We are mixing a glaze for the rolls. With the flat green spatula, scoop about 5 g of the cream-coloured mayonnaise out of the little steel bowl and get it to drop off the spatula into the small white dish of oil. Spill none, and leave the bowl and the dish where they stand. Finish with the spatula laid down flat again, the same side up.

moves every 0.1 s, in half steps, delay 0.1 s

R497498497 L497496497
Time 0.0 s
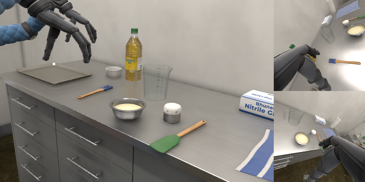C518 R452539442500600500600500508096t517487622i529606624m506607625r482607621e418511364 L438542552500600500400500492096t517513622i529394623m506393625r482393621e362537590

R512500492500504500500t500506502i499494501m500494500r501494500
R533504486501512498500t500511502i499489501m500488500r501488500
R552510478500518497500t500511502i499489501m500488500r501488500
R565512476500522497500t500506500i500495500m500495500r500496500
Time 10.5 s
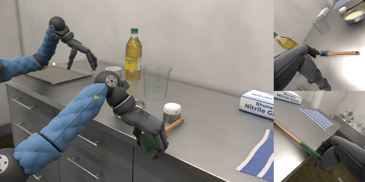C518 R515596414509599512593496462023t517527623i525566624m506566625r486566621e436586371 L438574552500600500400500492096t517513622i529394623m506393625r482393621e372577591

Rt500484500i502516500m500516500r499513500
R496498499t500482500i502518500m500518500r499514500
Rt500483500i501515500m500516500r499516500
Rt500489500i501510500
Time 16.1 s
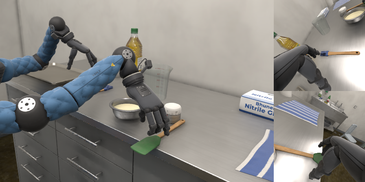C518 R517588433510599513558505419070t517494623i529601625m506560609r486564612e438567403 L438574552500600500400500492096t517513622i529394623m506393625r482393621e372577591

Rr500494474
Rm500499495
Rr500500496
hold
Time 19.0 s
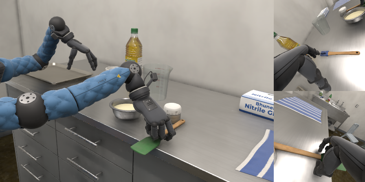C518 R522599434511599514558505419016t517524607i526569609m506544575r487540567e437566404 L438574552500600500400500492096t517513622i529394623m506393625r482393621e372577591

hold
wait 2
Rt500504501i500496501
hold
Rt500504500i500496501
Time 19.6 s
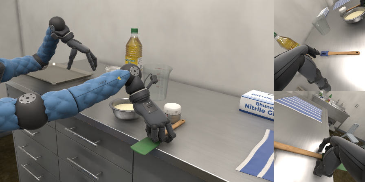C518 R523600433511598513558505419015t517524607i526568608m506544575r487540567e437566404 L438574552500600500400500492096t517513622i529394623m506393625r482393621e372577591

Rt500503500i500496501
Ri500495500
Rt500502500
Rt500502500i500495500
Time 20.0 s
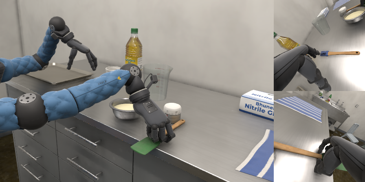C518 R523600433511598513558505419008t518529608i525563609m506544575r487540567e437566404 L438574552500600500400500492096t517513622i529394623m506393625r482393621e372577591

Rt500503500i500496500
Ri500498500
Rt500500499m500500499
Rt500503498i499496498m500500497r500500498
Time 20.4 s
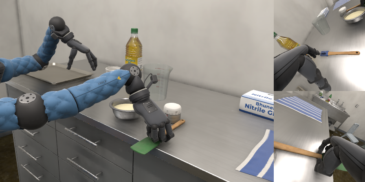C518 R523600434511598514558505419004t518531608i525559609m506544575r487540567e437566404 L438574552500600500400500492096t517513622i529394623m506393625r482393621e372577591

Rt501506497i500493496r500500497
Rt501508497m500500497
Rt501509497i499492497m500500497r500500497
Rm500500497r500500497
Rm500500497
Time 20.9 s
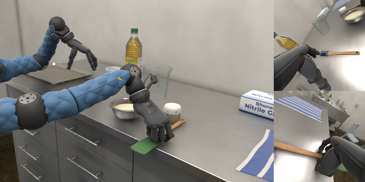C518 R523601434511598514558505419003t517532606i525558607m506544572r487540564e437566404 L438574552500600500400500492096t517513622i529394623m506393625r482393621e372577591

Rm500500497r500500497
R494492498m500500497
R491478495e499482504
R488452495500502500500t501507498i499493497m500500497r500501497e492464506
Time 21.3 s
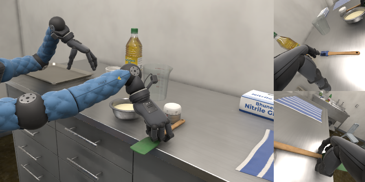C518 R523600434511599514558505419002t517532607i525557608m506544568r487540560e437566404 L438574552500600500400500492096t517513622i529394623m506393625r482393621e372577591

R484428494501504498500t501506498i499494497m500500497e491450511
R473420504t501505498i499495497e491448508
R463424513500498500500t501504498i500496498m500501498r500501499e492452504
R453442534499494502500t501505498i499495498e492470509
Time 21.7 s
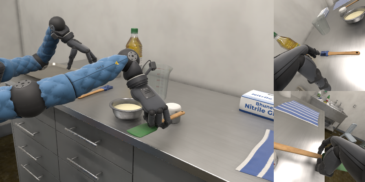C518 R520587434512598514556505417003t517531607i525557609m506544564r487541557e436556403 L438574552500600500400500492096t517513622i529394623m506393625r482393621e371577591

R444462552500492503500t502506497i500494497r500502499e495486512
R436480567502490501500t502507497i500493496e498492512
R434486573502488501500t502508497i499492496e493482515
R432490576500488503500e487472525
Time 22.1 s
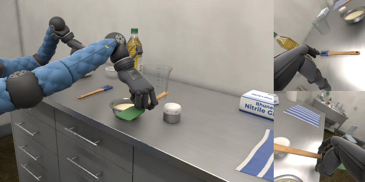C518 R508578445510598514561505421003t517531607i525557609m506545563r486543556e435551403 L438574552500600500400500492096t517513622i529394623m506393625r482393621e372577591

R430492577500488503500t502510497i499491496e485470534
R433496577500488503500e482478534
R433496574500488503500e481478539
R430498574500488503500e481482544
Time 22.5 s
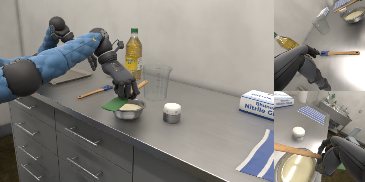C518 R494577463507599515568506427003t516532607i525557609m506545563r486543556e432545408 L438574552500600500400500492096t517513622i529394623m506393625r482393621e372577591

R430500574502490501500t502508496i499492495
R430504574502490501500t502507497i499493496
R431506573500490503500t502504498i499495497e475496552
R438518565500490503500i500496498e476496548
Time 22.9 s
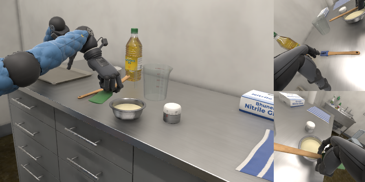C518 R479578480505599516574507433003t516532607i525557609m506545563r486543556e428542417 L438574552500600500400500492096t517513622i529394623m506393625r482393621e372577591

R445532556t503505498i500495497e484512541
R460546542502496501500t502507498i499494497e493522533
R470548530t502506498i500495497
R480536515
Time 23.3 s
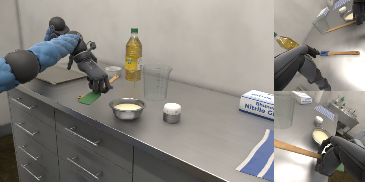C518 R467585493503599516577508436004t517531608i525557609m506545563r486543556e424543426 L438574552500600500400500492096t517513622i529394623m506393625r482393621e372577591

R492514504t502505499i500496498r500499501
Rt502505498i500495497
Ri500495498m500500501
R497496497t501505498
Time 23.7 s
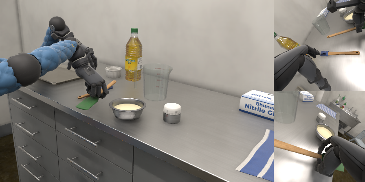C518 R465590495503599516577508437004t517531608i525557609m506545563r486543557e424546427 L438574552500600500400500492096t517513622i529394623m506393625r482393621e372577591

hold
R498500499499498502500
R500514497495496503500
R501528498491494505500
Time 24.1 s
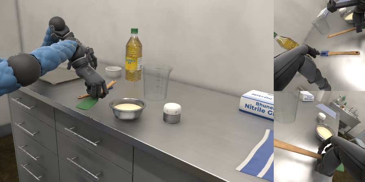C518 R465591495502599516577508437004t517531608i525557609m506545564r486542557e424546427 L438574552500600500400500492096t517513622i529394623m506393625r482393621e372577591

R500534500491494505500
R498532499
R498522496
R498512496500500500500
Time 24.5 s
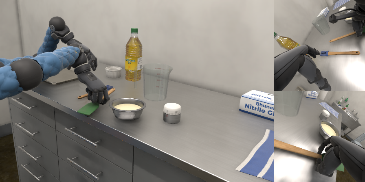C518 R465598496498599510579507440004t517531608i525557609m506545564r486542557e424550430 L438574553500600500400500492096t517513622i529394623m506393625r482393621e372577591

R497506497
hold
R497498497
hold
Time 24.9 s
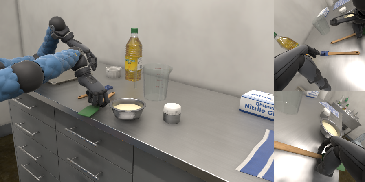C518 R465600495498600510579507440004t517531608i525557609m506545564r486542557e424551430 L438574552500600500400500492096t517513622i529394623m506393625r482393621e372577591

Rt501503499i500497498
Rt500501500i500499500
Rt500499500i500501500
Rt500499500i500502500
Rt500498499i500502500
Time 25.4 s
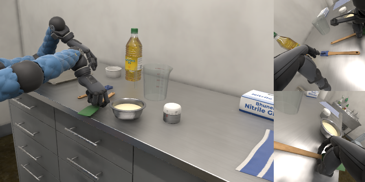C518 R465600495498600510579507440005t517530608i525558609m506545564r486542557e425551430 L438574552500600500400500492096t517513622i529394623m506393625r482393621e372577591

Rt500498499i500503500
Rt501493501i501509500m500499502r500499502
Rt500491500i501514500m500499505r500499505
Rt500495500i501515500m500499507r500499505
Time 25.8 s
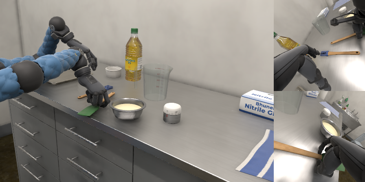C518 R465600495498600510579507440012t517525608i525563608m506545565r487542558e425551430 L438574552500600500400500492096t517513622i529394623m506393625r482393621e372577591

Ri501511500m500499507r500499506
R500496497i501507500m500500506r500499505
R500488497i500504501
R497474497i500501501r500500502
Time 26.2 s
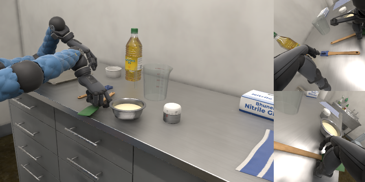C518 R465600495498600510579507440022t517522608i527576608m506543573r487540565e424551430 L438574552500600500400500492096t517513622i529394623m506393625r482393621e372577591

R494454495i499496501r500500501
R489438485i499494500
R480428465e500456472 Le504502498
R472428446500498500500i500497500e505444447
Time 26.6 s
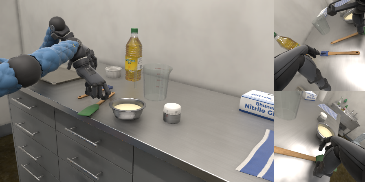C518 R464589493498599510579507440020t517522608i526573609m506544574r487540566e424547429 L438574553500600500400500492096t517513622i529394623m506393625r482393621e372577591

R472442424498492499500e512444424
R476458410497484500500e515452401
R488474399496478499500e510456388
R496484392496472499500e503462380
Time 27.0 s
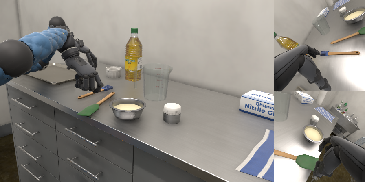C518 R459578476499600509584506447019t517522608i526571609m506544575r487540566e426534411 L438574552500600500400500492096t517513622i529394623m506393625r482393621e372577591

R499488389494470501500
R499486389494472501500
R500488391494472498500
R500488391494470498500e482508381
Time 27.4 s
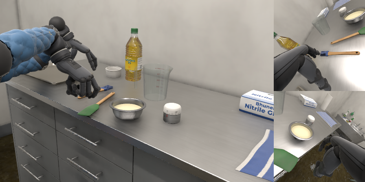C518 R459576452499600505594503466019t517522608i526571609m506544575r487540566e426529384 L438574552500600500400500492096t517513622i529394623m506393625r482393621e372577591

R500486391496470499500
R499486395496472499500
R499490408496476499500
R499492429496482499500
